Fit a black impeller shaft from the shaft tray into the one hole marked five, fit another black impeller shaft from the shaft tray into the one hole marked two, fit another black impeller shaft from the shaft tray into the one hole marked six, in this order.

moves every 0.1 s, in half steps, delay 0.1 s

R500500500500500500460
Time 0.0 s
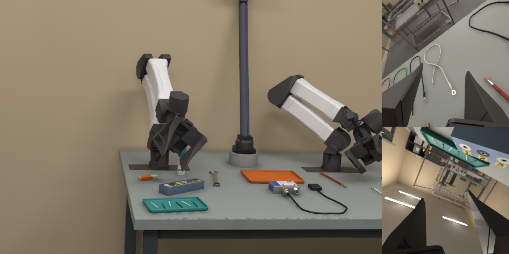C511 R493600673519519404573563526075 L641605717497536407426562526075

R504506499509500494460
R511516494521502485460
R519526485536504476466
R526528475546504469500
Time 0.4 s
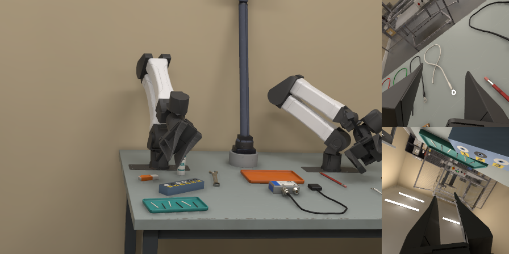C511 R493602672519524405575559529014 L641605717497536407426562526075

R533530468551508467500
R539536465555510465500
R543542466558512465500
R544546468558514465500
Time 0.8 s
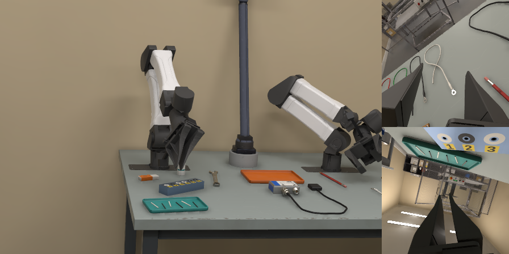C511 R498606665520541411583541538014 L641605717497536407426562526075

R543548469557516467500
R540548472557518469500
R537550472554520472500
R533548471551520475500
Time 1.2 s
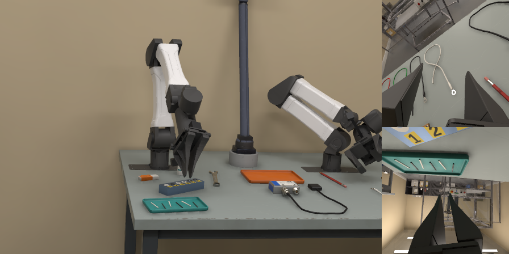C511 R503610659521556420589522539014 L641605717497536407426562526075

R527546471543518478500
R520542472536516482500
R516536476527514485500
R514530480
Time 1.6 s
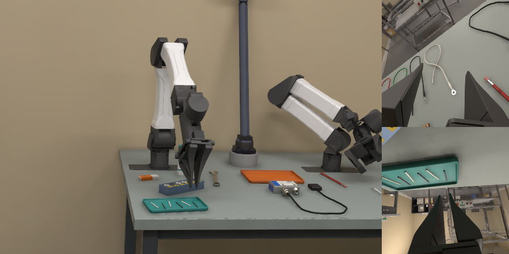C511 R507616652521568430594506534014 L641605717497536407426562526075

R511520483
hold
R506504492503502494500
R504500493501502496500
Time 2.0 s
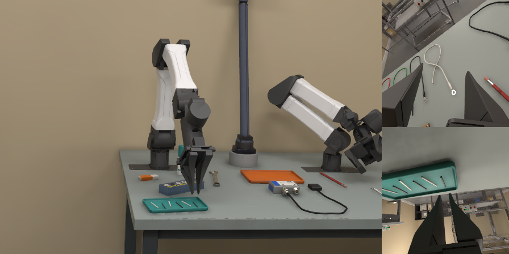C511 R508619651521570432595503532014 L641605717497536407426562526075

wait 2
R503508494499498496500
R503516494497496497500
R499526496
R494538500500496497500
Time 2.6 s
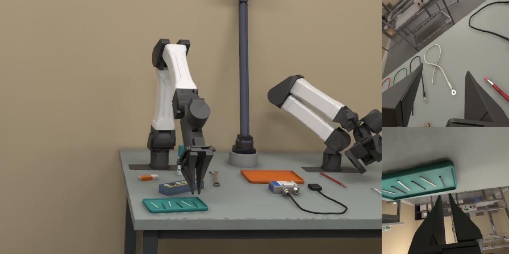C511 R509619650522569431595502532014 L641605717497536407426562526075

R490548507
R491548508506498500500
R496542510506498500500
R498536510504498501500
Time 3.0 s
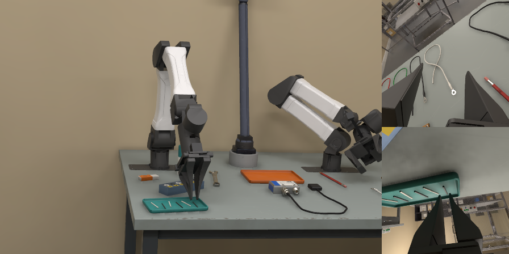C511 R507624651522570432595501532014 L641605717497536407426562526075

R500528508504498501500
hold
hold
R499518504504498501495
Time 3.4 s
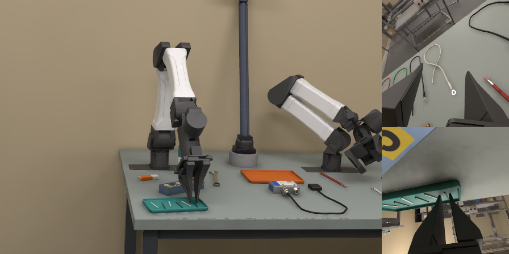C511 R507625651522570433595501533014 L641605717497536407426562526075

hold
R499518504504498501496
R500518506504498501497
hold
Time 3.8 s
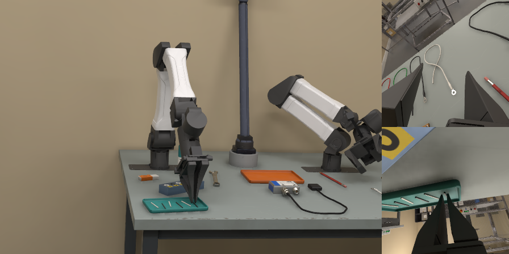C511 R507625651522570433595501533002 L641605717497536407426562526075

R499518507504498501497
hold
hold
hold
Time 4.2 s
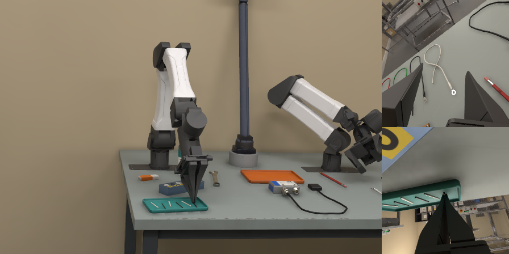C511 R507625651522570433595501533002 L641605717497536407426562526075

hold
R499518507504498501504
hold
R499514507
R497496508
R496474510
R497454506501498501500
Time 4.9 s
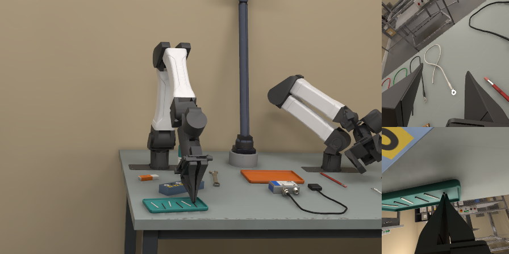C511 R507625651522570432595501533002 L641605717497536407426562526075

R500440500497498500500
R503438492
hold
hold
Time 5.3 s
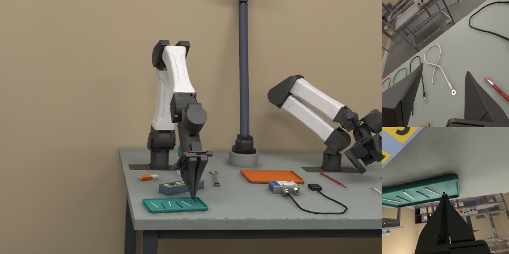C511 R507620652522570433595501533002 L641605717497536407426562526075

hold
R500490511511502494500
R501494521521508490500
R504498530530512485500
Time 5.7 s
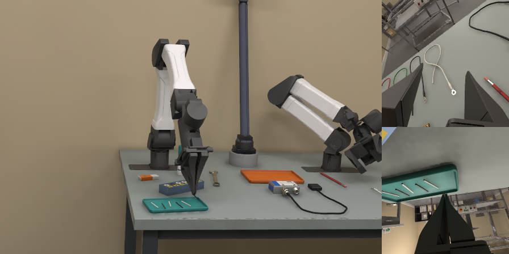C511 R507619652522571434595501533002 L641605717497536407426562526075

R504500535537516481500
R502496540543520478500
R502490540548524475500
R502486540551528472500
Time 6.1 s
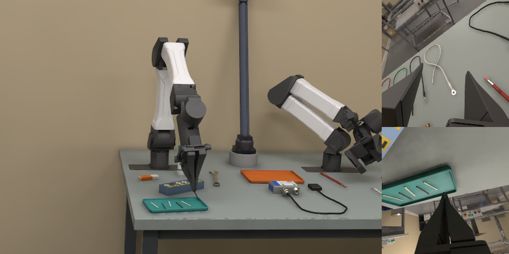C511 R507618655524577441596490526002 L641605717497536407426562526075

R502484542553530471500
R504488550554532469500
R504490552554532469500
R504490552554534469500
